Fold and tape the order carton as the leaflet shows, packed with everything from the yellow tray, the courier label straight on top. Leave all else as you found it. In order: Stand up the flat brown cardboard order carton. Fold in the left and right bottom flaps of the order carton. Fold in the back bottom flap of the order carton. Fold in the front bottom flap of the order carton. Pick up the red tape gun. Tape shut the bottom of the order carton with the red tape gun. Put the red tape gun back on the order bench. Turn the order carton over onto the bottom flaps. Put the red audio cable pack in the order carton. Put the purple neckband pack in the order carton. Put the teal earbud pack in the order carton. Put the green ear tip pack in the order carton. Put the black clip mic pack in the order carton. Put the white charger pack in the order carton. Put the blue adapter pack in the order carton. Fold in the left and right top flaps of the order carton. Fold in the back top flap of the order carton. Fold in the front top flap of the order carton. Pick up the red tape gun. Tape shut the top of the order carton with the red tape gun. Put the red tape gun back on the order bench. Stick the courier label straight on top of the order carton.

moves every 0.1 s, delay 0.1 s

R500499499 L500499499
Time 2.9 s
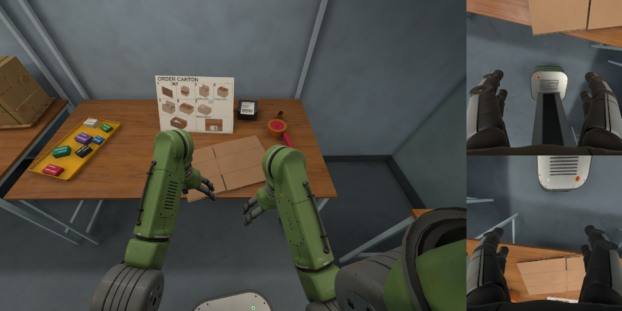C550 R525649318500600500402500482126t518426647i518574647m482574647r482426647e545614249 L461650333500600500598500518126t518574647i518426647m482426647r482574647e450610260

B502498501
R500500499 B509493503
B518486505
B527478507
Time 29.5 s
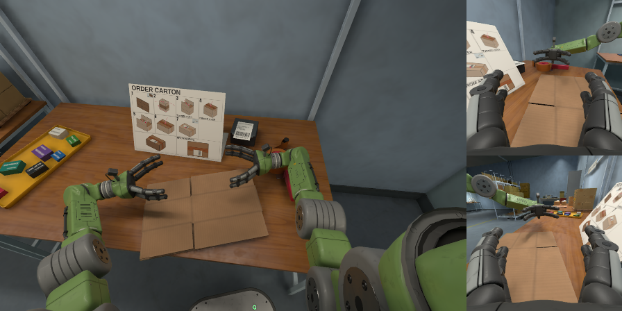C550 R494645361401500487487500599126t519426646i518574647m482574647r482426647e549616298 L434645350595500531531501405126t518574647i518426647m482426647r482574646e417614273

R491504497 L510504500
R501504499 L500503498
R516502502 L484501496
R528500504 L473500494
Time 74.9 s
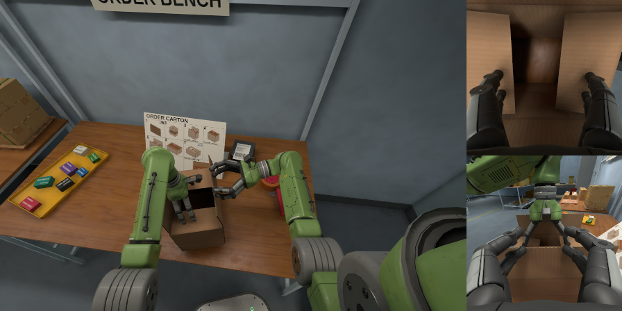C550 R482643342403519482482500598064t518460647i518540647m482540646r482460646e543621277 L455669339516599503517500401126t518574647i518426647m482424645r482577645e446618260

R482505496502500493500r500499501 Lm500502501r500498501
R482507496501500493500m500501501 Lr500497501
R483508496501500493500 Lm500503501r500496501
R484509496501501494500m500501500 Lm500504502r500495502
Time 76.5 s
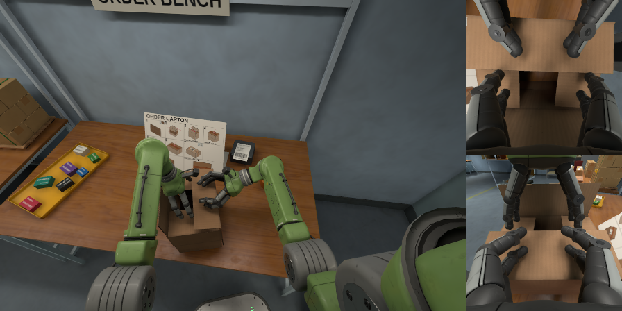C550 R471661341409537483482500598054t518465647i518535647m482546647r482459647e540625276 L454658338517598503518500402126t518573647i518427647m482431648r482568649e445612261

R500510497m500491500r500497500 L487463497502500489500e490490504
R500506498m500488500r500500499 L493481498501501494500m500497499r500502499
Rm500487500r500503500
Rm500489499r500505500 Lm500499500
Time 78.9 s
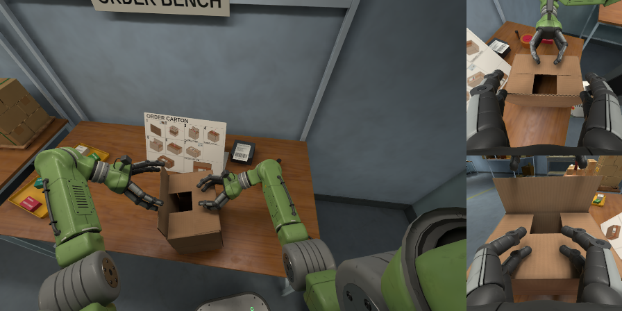C550 R470664341409537483482500598054t518464647i518535647m482534646r482469646e540626277 L435639337578561515519500402126t518574646i518426647m482426647r482573647e428608264

Rr500499501 L492508492503501482500
Rm500502500r500498501 L495509489503501482500
Rr500497501 L498509489503501483500
Rr500496501 L505506494502500490500
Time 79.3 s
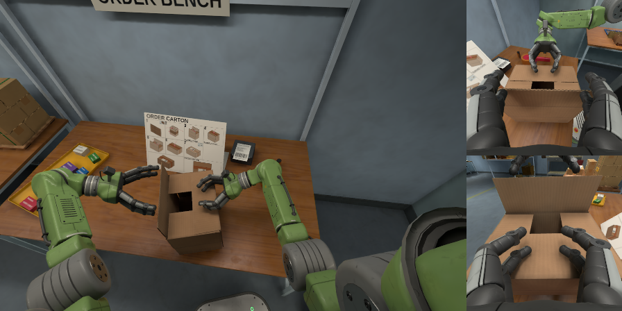C550 R470664341409537483482500598054t518464647i518535647m482534646r482469646e540626277 L432641334592536517518500402126t518574646i518426647m482426647r482573647e423608264

Rm500503501r500495501 L511502499500500497500
Rr500494501 L515500501
L516500502
Rr500493501 L517501502500500501500
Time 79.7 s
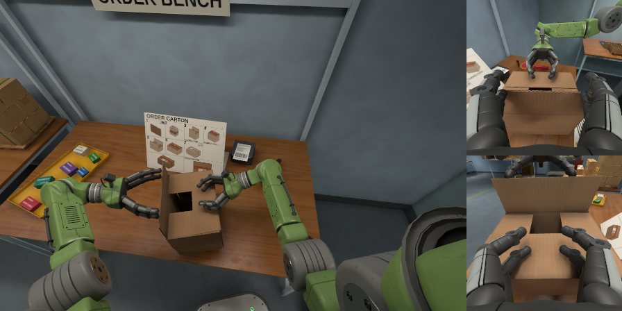C550 R470664341409537483482500598054t518464647i518535647m482534647r482468646e540626277 L435643333595528517518500402126t518574646i518426647m482426647r482573647e424610263

Rm500503500r500492501 L517502502500500502500
Rm500504500 L518503502r500501500
Rr500491501 L518504503500500501500m500501500
Rr500492502 L518506502499500501500
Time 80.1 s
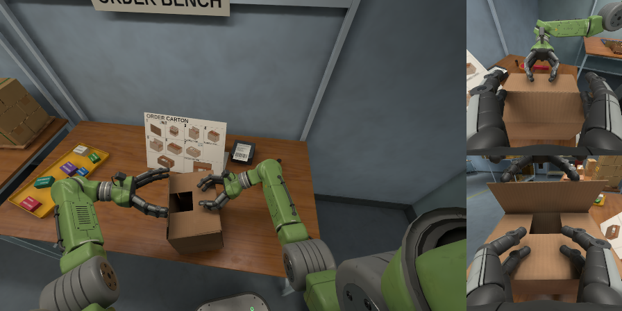C550 R470664341409537484482500598054t518464647i518535647m482536647r482467646e540626277 L442643334594530517517500402126t518574646i518426647m482425646r482574647e428612262

Rr500492502 L517508502499500501500
L517509502500500501500
Rm500501500 L516510502500500501500m500501501
Rm500500501 L517513502500500500500r500499500
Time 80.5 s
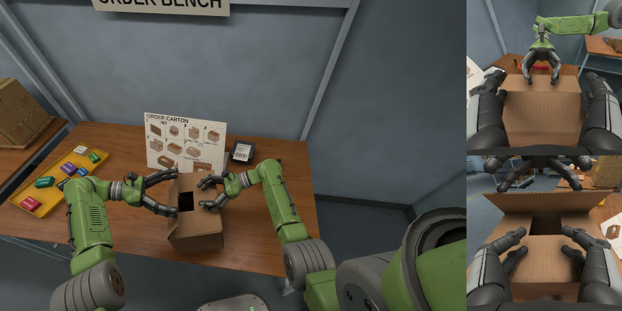C550 R470664341409537483482500598054t518464647i518535647m482538647r482462647e540626277 L448646335593532517517500402126t518574646i518426647m482426646r482575646e431615261

Rm500499500r500498500 L519517502500500499500
Rr500499500 L522522503500500499500
Rm500499500r500501500 L524526504r500498501
Rm500498500r500502501 L522527503
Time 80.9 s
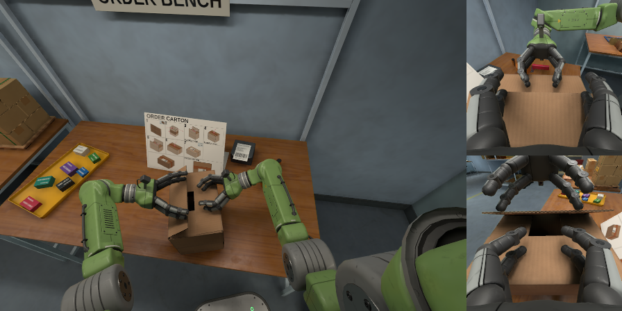C550 R470664341409537483482500598054t518464647i518535647m482537647r482460647e540626277 L456653337594531516517500401126t518574646i518426647m482425647r482575646e433619260

Rr500503501 L517526502
Rr500504501 L512521501r500497501
Rm500498500r500505500 L507514500r500497501
Rm500497500 L503507500m500502501
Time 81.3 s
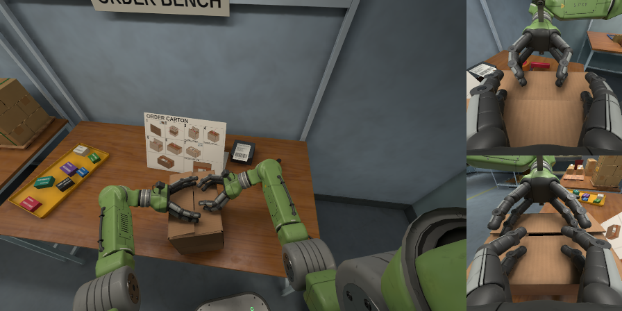C550 R470664341409537483482500598054t518464647i518535647m482537647r482460647e539626277 L463663338594531516517500401126t518574646i518426647m482425647r482575646e435623260

Rr500506500
Rr500507500 Lm500502500
Rm500497500
R502505500501500499500t500503500i500497500m500496500r500505500 Lr500497502
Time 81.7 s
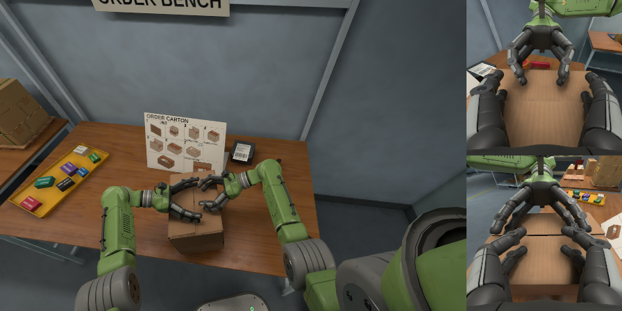C550 R470664341409537483482500598054t518464647i518535647m482537647r482461647e540626277 L463664339594531517517500402126t518574646i518426647m482426647r482575646e435623261

R514500503505496495500t500505500i500496500m500495500r500506500 L501504499r500496502
R526495507510491491500t500504500m500495500r500505500
R532494510512489489500r500505500
R533495510513488489500t500502499i500496499m500496499r500504499 Lt500496500i500503500m500504500r500494501
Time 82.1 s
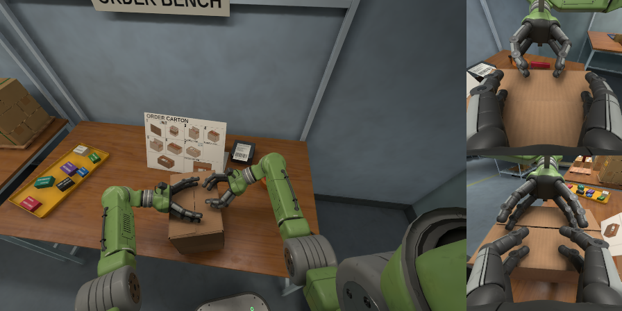C550 R477663343414546480474493596047t518469647i518532647m482532647r482465647e540624279 L464664338594531516517500401126t518574646i518426647m482427646r482575646e435623261

R532498509513488490500t500501500i500499500m500499500 L501504498t500491500i500508500m500509500r500490500
R531500510513488490500r500502500 Lt500488500i500512500m500513500r500486501
R530504509512487490500t500499500 Lt500490500i500511499m500515501r500484501
R529507509512487491500t500499500 Lt500493500i500511499m500516501r500482502
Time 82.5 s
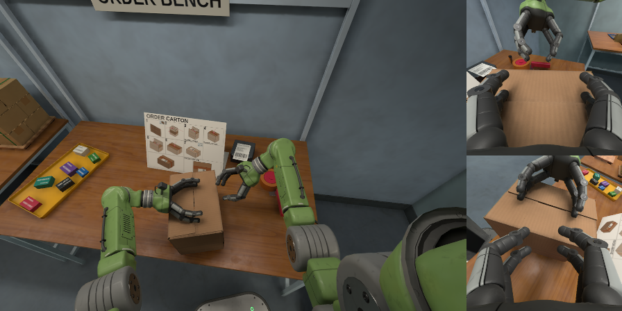C550 R491663347426563476455481587045t518470646i518531647m482531647r482469647e542620284 L464664338594531517517500402110t518563646i518437647m482431645r482573644e435623260

R529509509512487491500 Lt500495500i500511500m500517502r500482503
R529510509512488491500 Lt500496500i500512500m500517502r500481503
R528512508513488491500 Lt500496500i500513500m500517502r500481503
R527513508513487491500 Lt500495500i500512500m500516501r500482502
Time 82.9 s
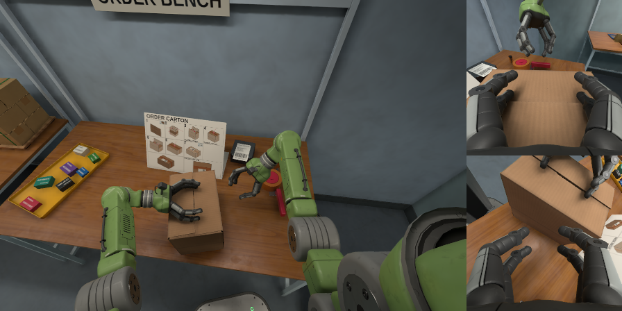C550 R504668350439576476437473573045t518469646i518531647m482531647r482469647e543619289 L464664338594531517518500402088t518556647i518451647m482440645r482565645e435623260

R527515508512487491500 Lt500495500i500505500m500515501r500483502
R527516508512488491500 Lt500494500i500505500m500515501r500484502
R527515508512488491500 Lt500494500m500515501r500484502
R527515508513488490500 Lt500493500r500484501
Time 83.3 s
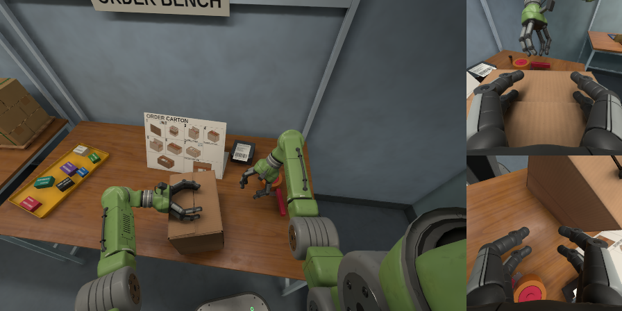C550 R517674354454587481421470554045t518469646i518531647m482531647r482469647e544622290 L464664338594531517518500402073t518549647i518460646m482447646r482560645e435623260

R527515508513488490500 Lt500493500m500513501r500485501
R527515507513489490500 Lt500494500m500513500r500485501
R527514508513489490500 Lt500495500r500485501
R526515507512489490500 Lm500511500
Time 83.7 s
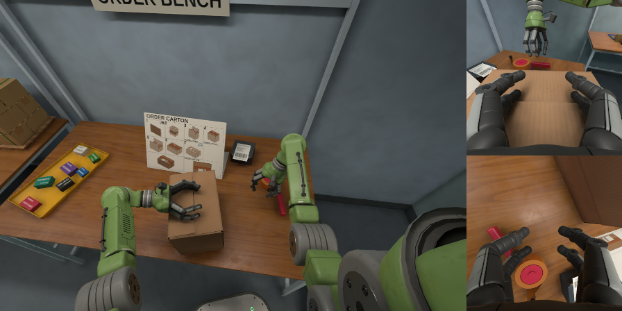C550 R529681358470595491409474534045t518469646i518531647m482531647r482469647e545627288 L464664338594531517518500402063t518540647i518462646m482452646r482556646e435623260

R526516508512489489500 Lm500506500
R527517508512489489500 Lr500486501
R527516507512489489500 Lr500486501
R527516507513489489500
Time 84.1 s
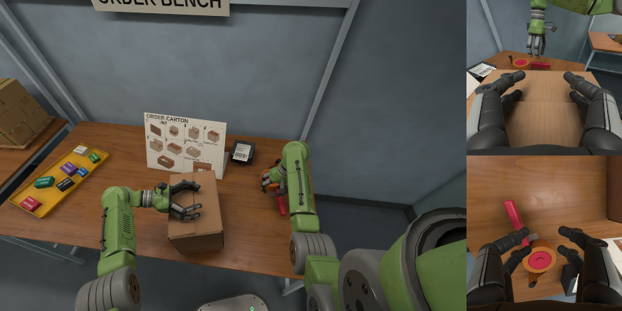C550 R541688362485599504402484514045t518469646i518531647m482531647r482469647e545632284 L464664338594531517517500402061t518538647i518462646m482453646r482554646e435623260

R526517507513489489500
R524516507512490489500
R516510504507494493500 Lm500501500
R505503501503498497500 Lt500497500i500505500m500506501r500494501
